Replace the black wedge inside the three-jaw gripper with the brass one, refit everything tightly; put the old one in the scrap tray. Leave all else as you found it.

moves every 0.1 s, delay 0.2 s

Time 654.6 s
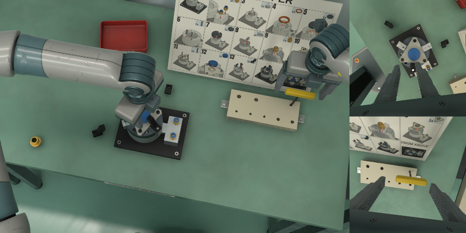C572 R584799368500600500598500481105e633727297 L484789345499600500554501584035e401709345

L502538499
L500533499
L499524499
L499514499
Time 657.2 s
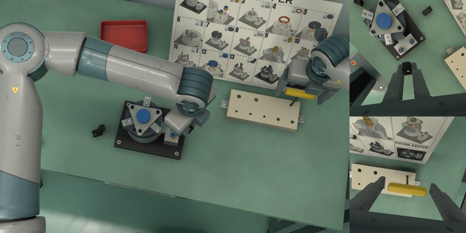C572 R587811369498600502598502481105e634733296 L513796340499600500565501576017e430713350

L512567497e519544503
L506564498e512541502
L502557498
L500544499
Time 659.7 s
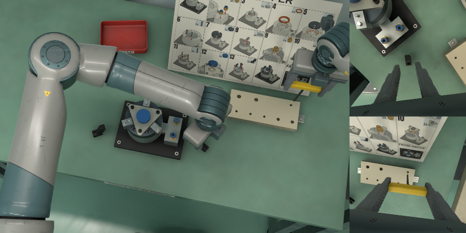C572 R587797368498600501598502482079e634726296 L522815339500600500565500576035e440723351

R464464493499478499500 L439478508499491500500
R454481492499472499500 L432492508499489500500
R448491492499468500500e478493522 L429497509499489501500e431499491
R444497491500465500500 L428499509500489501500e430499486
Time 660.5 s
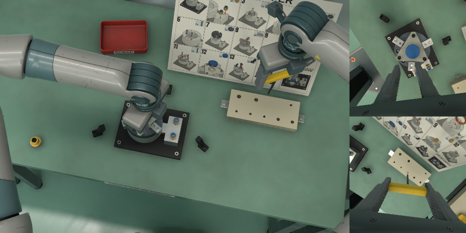C572 R561775365500600500593500538079e623715306 L483796344501600500548499588035e400713345

R442499491500464500500 L429500509500489501500
R442499491500464501500 L429500509500489501500
R443499491500464501500 L430499509500489501500e441508461
R443499490500463501500 L431499508500489501500e445508459
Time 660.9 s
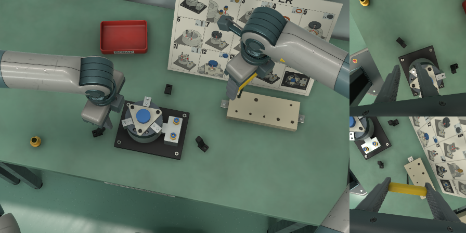C572 R542775362500600500569500573079e612715315 L459796347501600500536499593035e376714335

R443499490500463500500 L435499508500490501500e452508460
R443499491500464500500 L447500506500492501500e463509467
R443499491500464500500 L462499504500494501500e476507477
R444499491500464501500 L479499502e488503488
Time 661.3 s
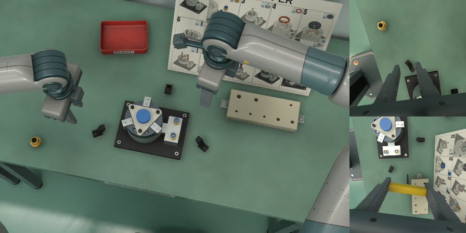C572 R522774359500600500532500595079e599715324 L436796350501600500524499597035e356717321

R446501491500464501500
R451506491500468501500
R457512492500472501500 L501498499500500500500
R471517494501482501500
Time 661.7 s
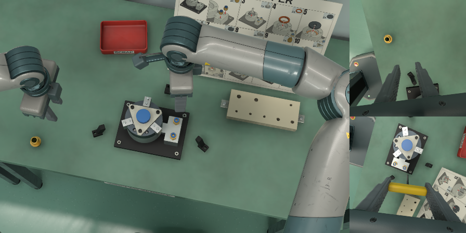C572 R503775356500600499490501600079e583715331 L426797352500600500519500598035e350719314

R485520496501490500500
R496515498 L501499499
hold
R500501499500500501500
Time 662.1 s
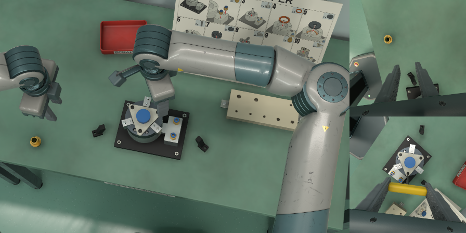C572 R491780355500600500465500594079e573719334 L425797352500600500519500598035e350719314

hold
hold
R501499499
hold
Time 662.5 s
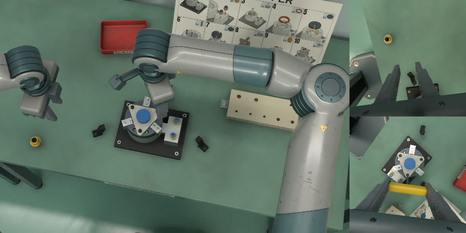C572 R491782354500600500464500593079e573720334 L426797352500600500519500598035e350719314

R502499499
R503499499 L502498499
R504499498 L503498499
hold
R502499499
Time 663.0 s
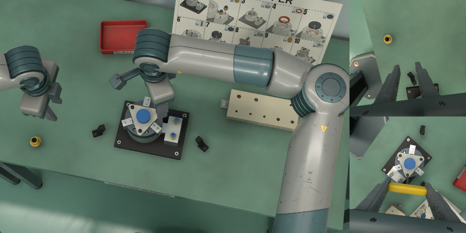C572 R491782354500600500464500593079e573721334 L426797352500600500519500598035e350719314

R501499499
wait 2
R501500499
R501500500
R501503500
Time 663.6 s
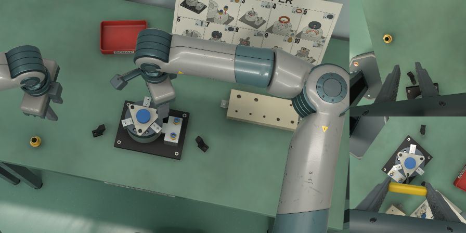C572 R491782354500600500464500593079e574721334 L426796352500600500519500598035e350719315

R501504500
R501506499
R501506499
hold
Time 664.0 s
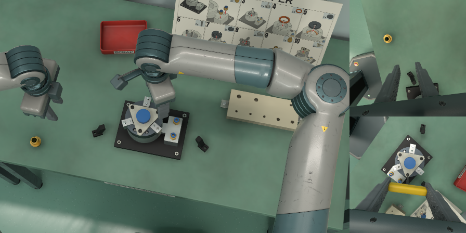C572 R491783355500600500465500593079e574721334 L426796352500600500519500598035e350719315

R501502499
hold
hold
R501501499500477500500e497501501
R501501499500454500500
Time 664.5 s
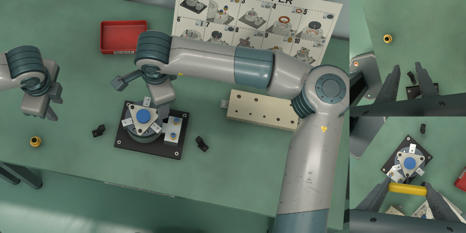C572 R491784355500600500464500593079e574722334 L426796352500600500519500598035e350719315

R501501499500435500500
R501501498500429500500
R501501498501428500500
R501501498501428500500
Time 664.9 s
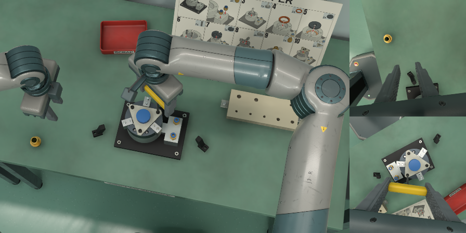C572 R491784355500600500424500565079e574723335 L426796352500600500519500598035e350718315

R501501499500428500500
R501501499500428500500
R501501499500428500500
R501501499501427500500
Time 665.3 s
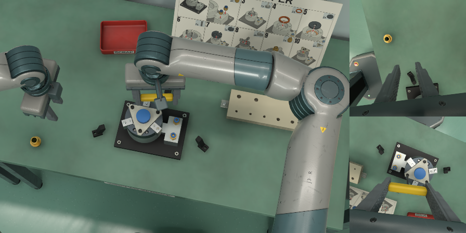C572 R491784355500600500401500487079e574725335 L426796352500600500519500598035e350718315

R501498499501444500500
R502494499500474500500
R501492499500510500500e500480498
R501492499500540500500e500472497
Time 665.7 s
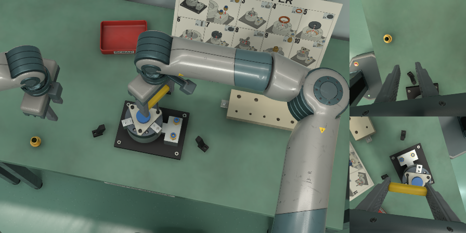C572 R492784355500600500436500423079e574727335 L426796352500600500519500598035e350718315

R501495498501559499500e500474497
R501498498500568500500e500486498
R501499499500571500500
R501499500500571501500
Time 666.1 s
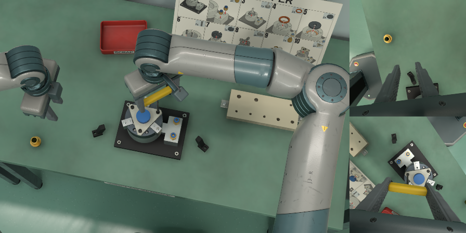C572 R492783355500600500410500457079e574720334 L426796352500600500519500598035e350719315

R501499500500571500500 L501499499
R501499499500572500500
R501499499500573500500e500489498
R500499499500574501500
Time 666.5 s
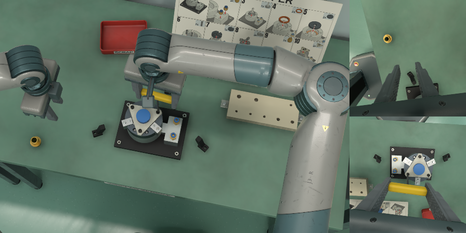C572 R492783355500600500407500538079e574717334 L426796352500600500519500598035e350719315

R501499499500575501500
R501499499500575501500
R502499499500575500500
R501498499500574500500e498485497
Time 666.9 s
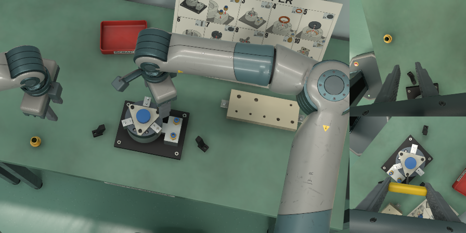C572 R491783355500600500459500591079e574713333 L426796352500600500519500598035e350719315

R501499499500574500500
R501499498500575500500
R501499498500575500500
R501499498500575500500
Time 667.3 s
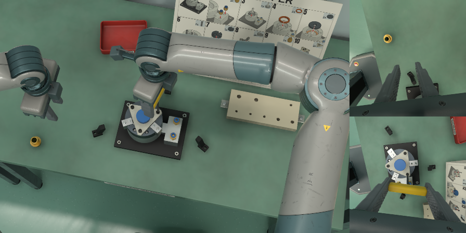C572 R492783355500600500543500590079e574709332 L426796352500600500519500598035e350719315

R502498499500575500500
R501499499500575500500e494483496
R501498499500574500500
R501499498500574500500
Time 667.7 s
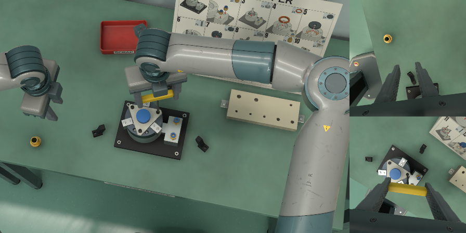C572 R492783355500600500599500514079e573704331 L426796352500600500519500598035e350719315

R501498498500574500500
R501499498500575500500
R501500499500568500500
R501504499500546500500
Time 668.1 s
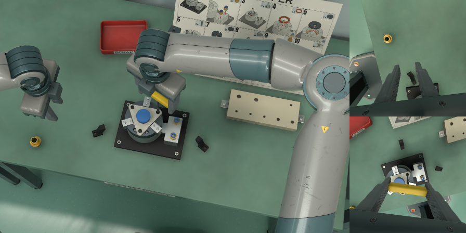C572 R492783355500600500582500442079e571697329 L426796352500600500519500598035e350719315

R501507499500523500500
hold
hold
hold
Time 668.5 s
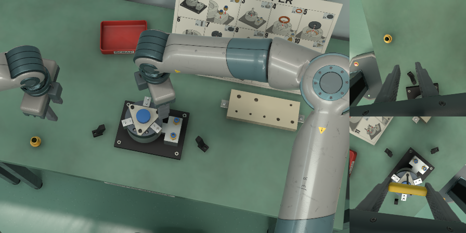C572 R492783355500600500533500405079e570693328 L426796352500600500519500598035e350719315

R501501498
R500499498
hold
hold
R500502498
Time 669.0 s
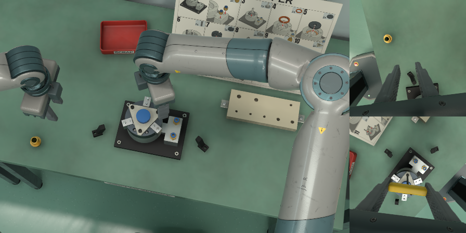C572 R492783355500600500532500405079e570693328 L426797352500600500519500598035e350719315

R501504498
R501504499500500500500
hold
R501501499
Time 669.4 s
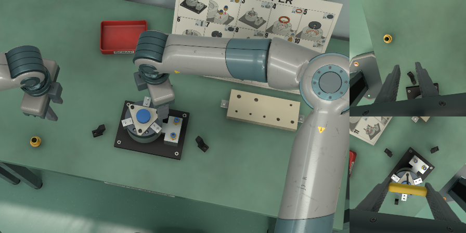C572 R492784355500600500532500405079e569693328 L426796352500600500519500598035e350719315

hold
hold
R501501499500476500500e501507503
R501501499500451500500
R501501499500431500500
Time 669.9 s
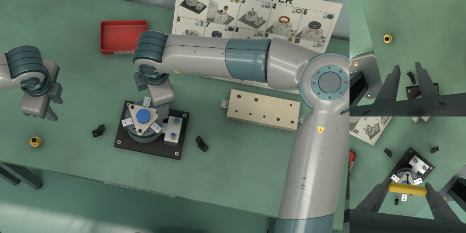C572 R492784355500600500532500405079e569694328 L426796352500600500519500598035e350719315

R501501499500426500500
R502501499500424501500
R502501499500424501500
R502501499499424501500e505520505
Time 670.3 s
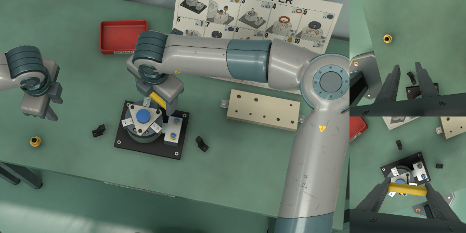C572 R491784355501600500582500443079e571698330 L426796352500600500519500598035e350718315

R501501499500424500500
R501501499500425500500
R501501499500426500500
R501501499500427500500
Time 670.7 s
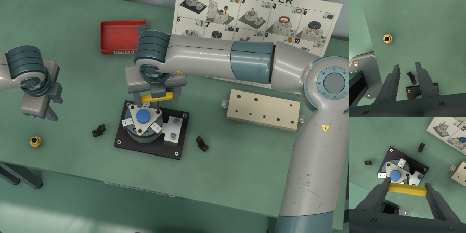C572 R492784355500600500596500527079e573704331 L426797352500600500519500598035e350719315

R501501499500427500500
R501501499500427500500
R501501499500427500500e500513503
R501501499500427500500
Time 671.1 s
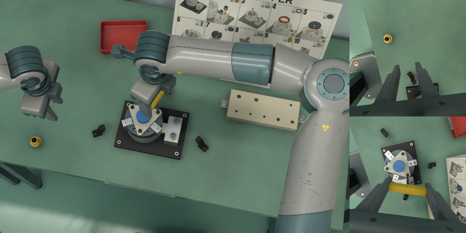C572 R491784355500600500543500590079e573710332 L426796352500600500519500598035e350719315

R501501499500427500500
R501501499500428500500
R501501499500428500500
R501501499500428500500
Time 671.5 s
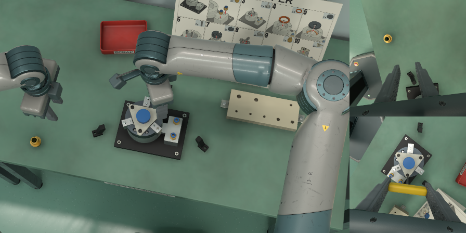C572 R491784355500600500461500592079e574713333 L426796352500600500519500598035e350719315

R501501499500427500500
R501501499500427500500e499511502
R502501499500427500500
R501501499500427500500
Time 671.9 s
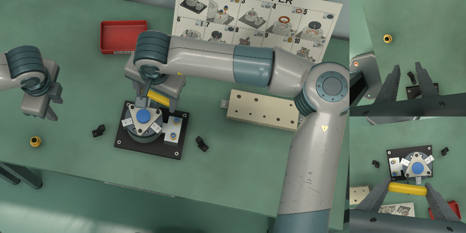C572 R491784355500600500406500533079e574718334 L426796352500600500519500598035e350719315

R501501499500427500500
R501499499500437500500
R502496499500465500500
R502493499500498500500
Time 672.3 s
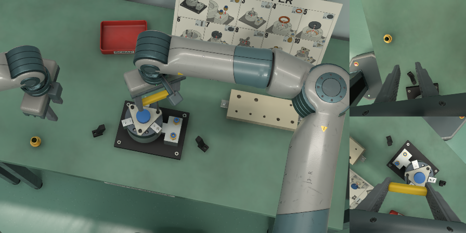C572 R491784355500600500412500452079e574721334 L426796352500600500519500598035e350719315

R502492499500532500500e502490498
R501494499501554500500
R501497499501566500500
R500499499500570500500
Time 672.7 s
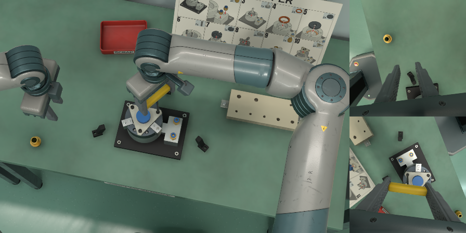C572 R492783355500600499427500432079e574721334 L426797352500600500519500598035e350719315

R501499499500572500500
R501499499500573501500
R501498499500574501500e500488498
R501498499500575501500
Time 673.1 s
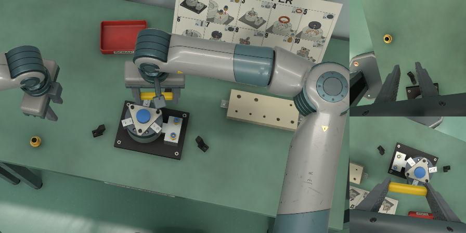C572 R492783355501600500401501510079e574717334 L426796352500600500519500598035e350719315

R501499499500575500500
R501499499500575500500
R501499499500574500500
R501499499500575500500
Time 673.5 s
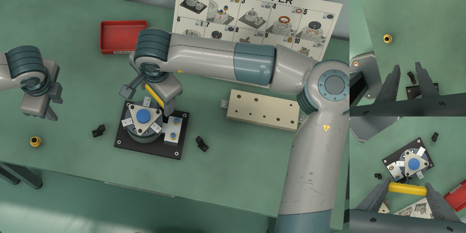C572 R492782355500600500444500583079e574713333 L426796352500600500519500598035e350719315

R501499499500575500500e497486497
R501499499500575500500
R501499499501574500500
R501499498500574500500
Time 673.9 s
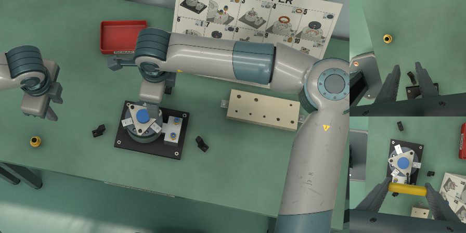C572 R492783355500600499527500596079e573709332 L426797352500600500519500598035e350719315

R502499498500575500500
R501499499500575500500e494483496
R501499499500575500500
R501499499500574500500
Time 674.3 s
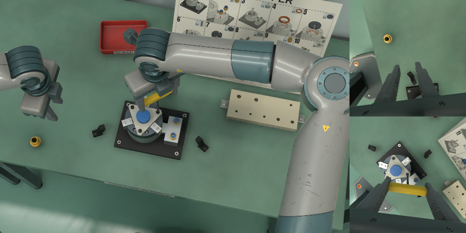C572 R492783355500600500591500542079e573704331 L426796352500600500519500598035e350719315

R501498498500575500500
R501498498500575500500
R501498498500575500500
R501499499500571500500e489479493
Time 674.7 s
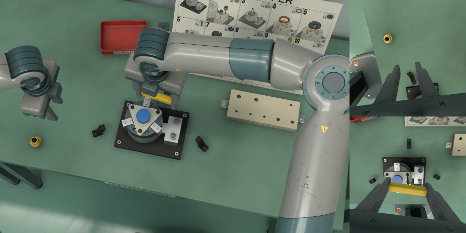C572 R492783355500600500590500457079e571697329 L426796352500600500519500598035e350719315

R501503498500550500500
R501507499500527500500
hold
hold
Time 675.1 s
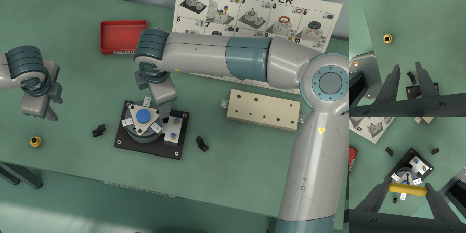C572 R492783355500600500531500405079e568690326 L426797352500600500519500598035e350719315

hold
R501501499
hold
hold
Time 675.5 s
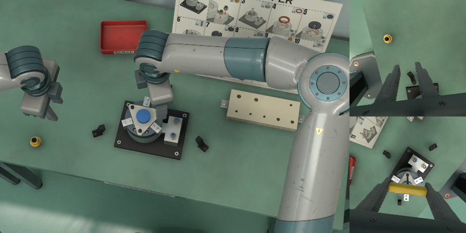C572 R492784355499600500524500403079e568690327 L426796352500600500519500598035e350719315

R501501499500475500500
R501501499500450500500
R501501499500431500500
R501501499500425500500
